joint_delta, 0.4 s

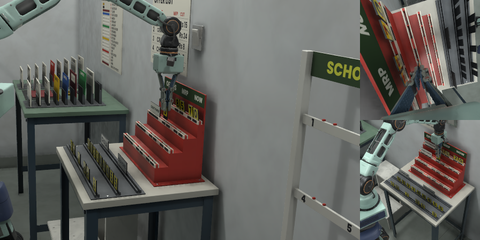R joints -27 51 -17 67 14 64 -98, 624 182 204, -1 -1 -100, -96 -29 1, 3. Torso joints 433. Base. Camera 509 -1495 572, 10 97 -24, 99 -9 5

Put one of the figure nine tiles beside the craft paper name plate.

R501501501498501499500497
